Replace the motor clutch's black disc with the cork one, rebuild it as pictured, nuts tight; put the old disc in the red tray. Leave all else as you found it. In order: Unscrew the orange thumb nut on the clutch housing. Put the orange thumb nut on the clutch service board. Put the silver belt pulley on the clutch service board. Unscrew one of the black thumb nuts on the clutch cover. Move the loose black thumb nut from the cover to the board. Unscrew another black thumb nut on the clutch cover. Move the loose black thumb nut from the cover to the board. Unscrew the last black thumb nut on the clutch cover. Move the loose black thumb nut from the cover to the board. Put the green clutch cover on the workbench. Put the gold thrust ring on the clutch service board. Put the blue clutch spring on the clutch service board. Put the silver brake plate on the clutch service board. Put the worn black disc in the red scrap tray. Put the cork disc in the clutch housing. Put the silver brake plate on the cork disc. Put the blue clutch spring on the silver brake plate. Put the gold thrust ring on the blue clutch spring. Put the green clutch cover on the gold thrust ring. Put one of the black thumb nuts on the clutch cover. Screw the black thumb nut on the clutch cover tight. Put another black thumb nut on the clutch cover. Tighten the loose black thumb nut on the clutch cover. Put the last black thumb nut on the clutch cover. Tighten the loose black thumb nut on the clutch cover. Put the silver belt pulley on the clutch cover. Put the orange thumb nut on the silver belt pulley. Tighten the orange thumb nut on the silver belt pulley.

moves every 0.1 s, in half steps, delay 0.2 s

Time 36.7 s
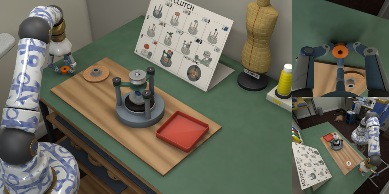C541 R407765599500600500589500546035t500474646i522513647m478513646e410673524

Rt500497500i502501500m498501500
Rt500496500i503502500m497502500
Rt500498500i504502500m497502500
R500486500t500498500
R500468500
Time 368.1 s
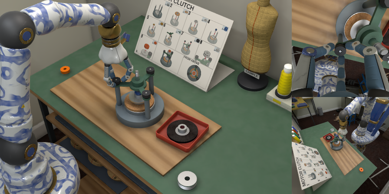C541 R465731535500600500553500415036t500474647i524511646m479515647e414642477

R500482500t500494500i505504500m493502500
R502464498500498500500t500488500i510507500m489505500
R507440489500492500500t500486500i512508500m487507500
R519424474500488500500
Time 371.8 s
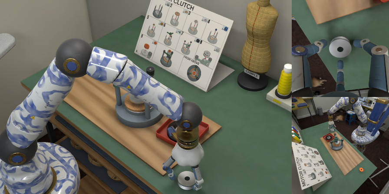C541 R520763453500600500600500497069t500457646i537521646m463521647e452657465

R500502500
Rt500502500i498499500m503498500
Rt500508500i493496500m507496500
Rt500502500i499499500m501499500
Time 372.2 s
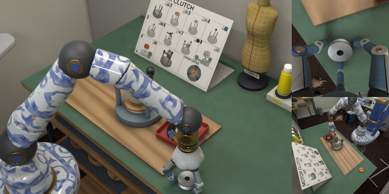C541 R520765453500600500600500497067t500458646i536521646m464521647e453657465

Rt500505499i494496499m506496498
Rt500502500i498499500m502499500
Rt500504500i496498500m504498500
Rt500504501i497498501m503498501
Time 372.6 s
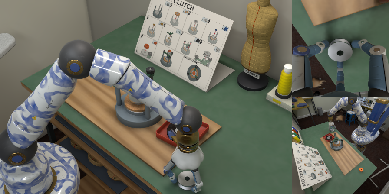C541 R520765453500600500600500497056t500463646i531518646m469518646e453657465

Rt500499500i496498500m504498500
Rt500504499i495497498m506497498
Rt500509497i489493496m512493496
Rt500514496i484491494m517491494
Rm516491494
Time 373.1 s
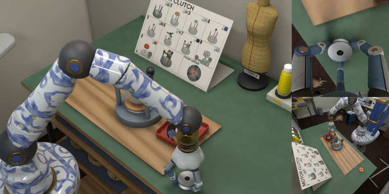C541 R520765453500600500600500497053t500464646i530517646m471517647e453657465

hold
hold
R500484500500498500500
R500464500500496500500
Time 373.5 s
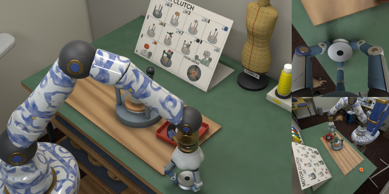C541 R520765453500600500600500497051t500466646i529517646m471516646e453657465

R498440502500492500500
R497418506500488500500
R495404512500486500500
R492398519500484500500
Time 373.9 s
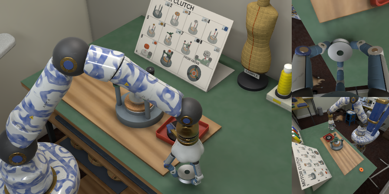C541 R519752453500600500600500503051t500466646i529517646m471516646e447653464

R487400529500482500500
R482402537500482500500
R477410550500482502500
R472420562500480502500
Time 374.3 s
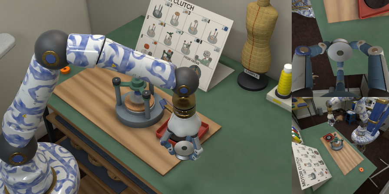C541 R517730459501600500599499516051t500466646i529517646m471516646e437647464

R467434573500480500500
R462448583500480500500
R459462589500480502500
R457474594502478502500
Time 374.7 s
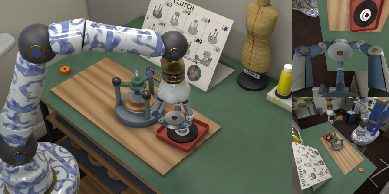C541 R509715475501600500595499531051t500466646i529517646m471516646e429644465

R457486596502478500500
R455494596500480500500
R455498598500480502500
R455500596502480502500
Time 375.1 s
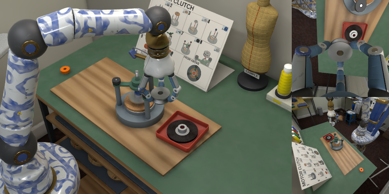C541 R499711499501600499588500548051t500466646i529517646m471516646e424643468

R457500596502482500500
R457500594502482500500
R457500592500484500500
R462502585500484500500
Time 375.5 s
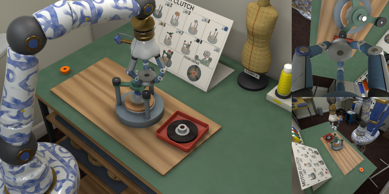C541 R490711518500600500581500559051t500466646i529517646m471516646e423643473

R472508562502486500500i485490494
R482512537502488502500
R493506515
R497500506502498500500
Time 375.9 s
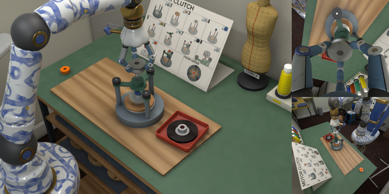C541 R484713532500600500574500567051t500466646i529516646m471516646e424645478

hold
hold
R500500498
R500502498
R502504500
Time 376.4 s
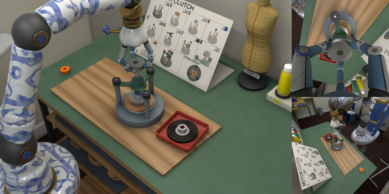C541 R483713533500600500574500568051t500466646i529516646m471516646e423645478

R502504500
R502504500
R500506500
R500510500
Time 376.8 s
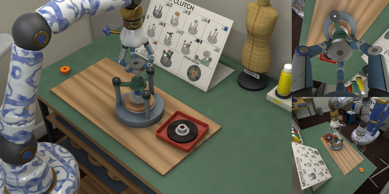C541 R484714533500600500574500568051t500466646i529516646m471516646e424645478

R500510500
R500510500
R500510500
R500510500
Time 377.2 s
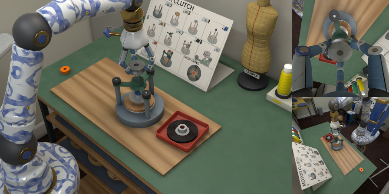C541 R484717533500600500574500568051t500466646i529516646m471516646e424645479

R500510500
R500510500
R500510498
R500510498
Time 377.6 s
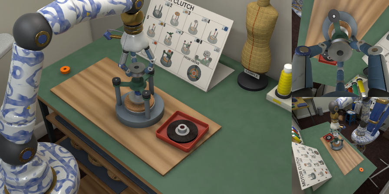C541 R484719533500600500574500568051t500466646i529516646m471516646e424645479

R500510500
R500510500
R498510500
R500508500
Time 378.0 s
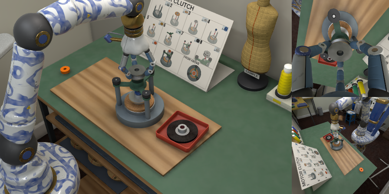C541 R484722533500600500574500568051t500466646i529516646m471516646e424645479

R500508500
R500510500
R500510500
R500510500
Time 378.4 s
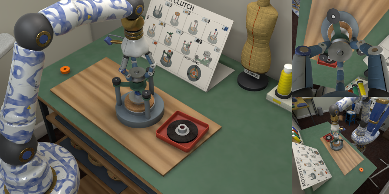C541 R484724533500600500574500568051t500466646i529516646m471516646e425646479

R500510500
R500508500
R500504500
hold
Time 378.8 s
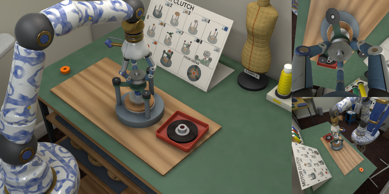C541 R484726533500600500574500568051t500466646i529516646m472516646e425646480

R500500500
hold
R500500500
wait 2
Rm515490494
Rt500506499i492495498m507495498
R500500500500498500500t500501500i500500501m501500500
Rt500499500i501500500m499501500
Rt500499500i501501500m499501500
Rt500498500i502501500m499501500
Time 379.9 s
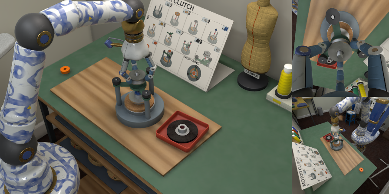C541 R484726533500600500573500568053t500465647i530517647m470517646e425646480

Rt500497500i502501500m498501500
Rt500493500i506503500m493504500
Rt500495500i505503500
R500494500
R500478500t500499500m498501500
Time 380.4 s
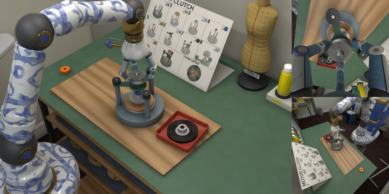C541 R484726533500600500573500568064t500459647i534519647m466520647e425646480

R498462500i501501500
R496446502500498500500
R485442513500494500500t500504500i496498500m503498500
R456460536498492500500t500510500i491495500m508495500
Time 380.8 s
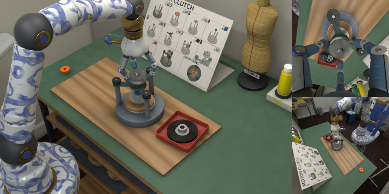C541 R483718533500600501573500569069t500458646i537521647m463521646e424645479

R434478556498490500500t500502500i497498500m503498500
R424490565500486500500t500501500
R422498565502484500500t500503500i497498500m503499500
R422500565500484500500t500504499i495498499m504498499
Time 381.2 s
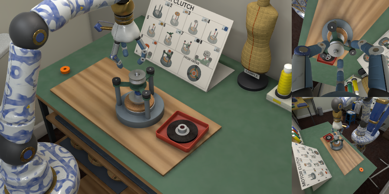C541 R473712542500600500568500573058t500463647i531518647m468518647e420645481

R424500565500484502500t500501500i499500500m501500500
R424502565500484502500t500503500i498499500m503498500
R422502565500482500500t500505499i495497499m506497499
R422502565502480500500t500500501i500500501m500500501
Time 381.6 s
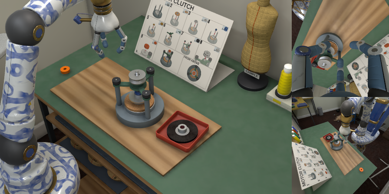C541 R454712559500600499557500582053t500466646i529517646m470518646e418646486

R424502565502482502500t500501500i499499500m501499500
R424508565500482502500t500499501i501501501
R424514565500480500500
R426522563502480500500
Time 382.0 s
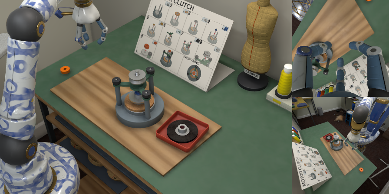C541 R439713572500600500546500589048t500468647i527516647m472516647e416650495

R426530559502480500500
R430542558502482500500
R435554554502482500500
R443566547502482502500
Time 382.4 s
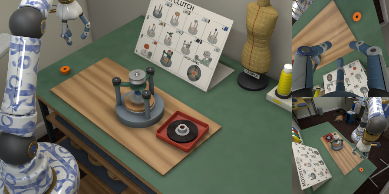C541 R422719586501600499532500595048t500468647i528516647m472516646e412657507

R452576540500482502500
R463586531500484500500
R474592524502484500500
R483590514502486500500
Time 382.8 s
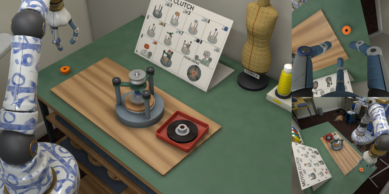C541 R410735596500600499519501598048t500468647i528516647m472516646e410665517

R491578507502486500500
R496556504502488500500
R500536500502490500500
R500516500
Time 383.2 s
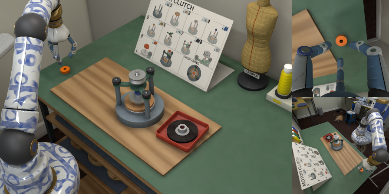C541 R407753599500600499508501600048t500468647i528516647m472516646e410670521

hold
hold
R502508500
R504520502
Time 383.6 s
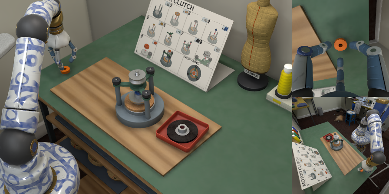C541 R406756599500600500504500600048t500468647i528516647m472516646e410670521

R502530502
R500532502
R500526500
R500518500
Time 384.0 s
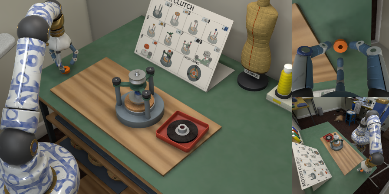C541 R407762600500600500505500600048t500468647i528516647m472516646e410673523

R500510500
hold
hold
Rt500504500i497498500m502499501
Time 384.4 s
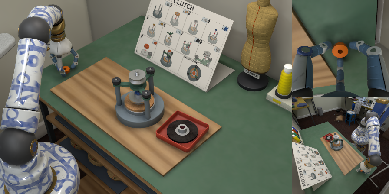C541 R407765600500600500505500600048t500468647i528516647m472516646e410674524

Rt500506500i495497500m504498501
Rt500506500i495497500m504498500
Rt500506500i495497500m505497500
Rt500503499i497498499m504498499
Rt500507497i491494496m509495496
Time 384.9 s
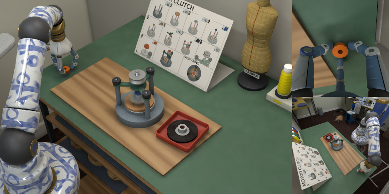C541 R407765600500600500505500600039t500473647i523514647m476514647e410673524

Rt500510496i487492494m512493494
Rm512493495
hold
hold
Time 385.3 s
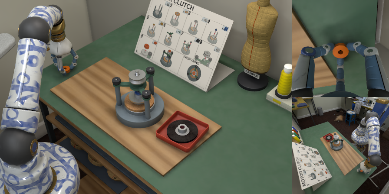C541 R407765600500600500505500600034t500476646i522513646m479512646e410673524

R500484500500496500500
R502464500500492500500
R504440498500482500500
R505420494498472500500
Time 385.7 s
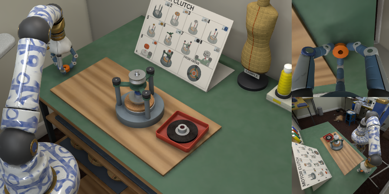C541 R407761600500600500502500600034t500476646i522513646m479512646e410672523

R511404491498468500500
R517398486500464500500t500510496i487493494m512493495
R528400477500460500500t500511495i485492493m513492494
R535404469500458500500t500512495i484491492m515491493
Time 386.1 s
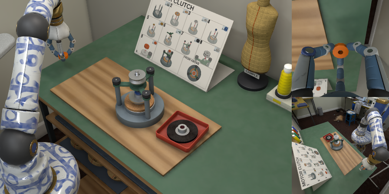C541 R409741598500600500478500597033t500476646i522513646m479512646e412666517

R546414462498456500500
R554424455498454500500
R563436446498454500500
R570448438498452500500
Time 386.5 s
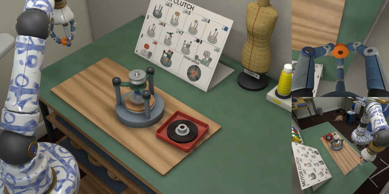C541 R419722589500600500446500584033t500476646i521513646m478512646e416658508

R576462437500452500500
R578474435500452500500
R581482431498450500500
R581490431498450500500
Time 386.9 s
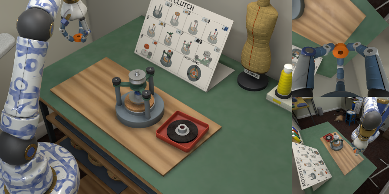C541 R436713575500600501419500559033t500476646i521513646m478512646e422651495

R581496431500450500500
R581498429500452498500
R583498429498452498500
R583500431498454500500
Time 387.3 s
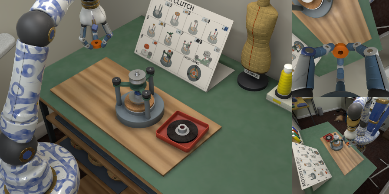C541 R453712559500600501403500525033t500476646i521513646m478512646e425647483

R583500431498456500500
R581498431500458498500
R577500433500462498500
R570504438498464500500
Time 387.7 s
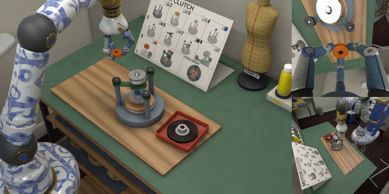C541 R472712544500600500400500491033t500476646i521513646m478512646e428645476

R552508457498466500500
R533510473500472498500
R513508487500484498500
hold
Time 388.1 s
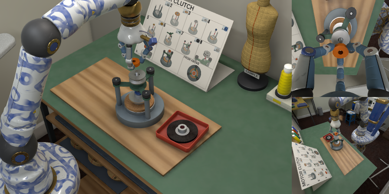C541 R483713534500600500406500467033t500476646i521513646m478512646e431646472

hold
hold
hold
R500502500
R502504498
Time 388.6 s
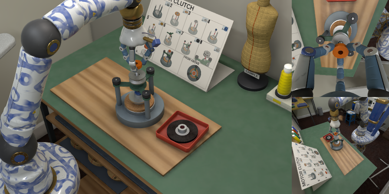C541 R484714533500600500406500465033t500476646i521513646m478512646e431646472

R502504498
R500504498
R500508498
R500510498
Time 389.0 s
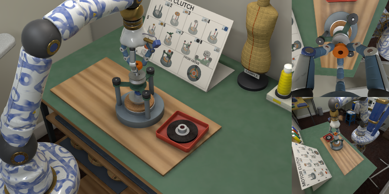C541 R484715533500600500406500465033t500476646i521513646m478512646e431646472

R500510500
R500508500
R500508500
R500510500
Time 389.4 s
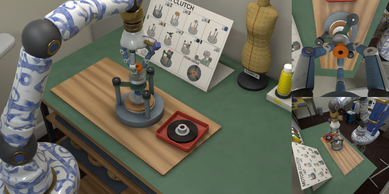C541 R484717533500600500406500465033t500476646i521513646m478512646e431646472

R500510500
R500510500
R500510500
R500510500
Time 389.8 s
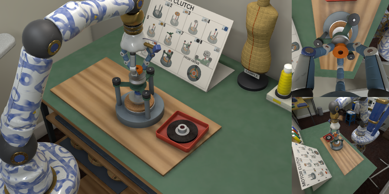C541 R484719533500600500406500465033t500476646i521513646m478512646e431646472

Ri485490493
R500500500
hold
R502500500
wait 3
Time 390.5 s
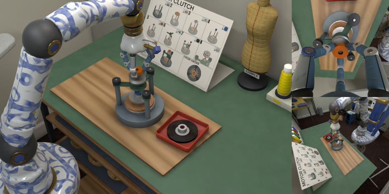C541 R484720533500600500406500465033t500476646i521513646m478512646e431646472

R500500500500544500500
R500500498500590500500t500510496i487491494m514492494
R500500498500606500500
R500500498500606500500m512492494
R500500498500606500500t500509497i488493495m512492495
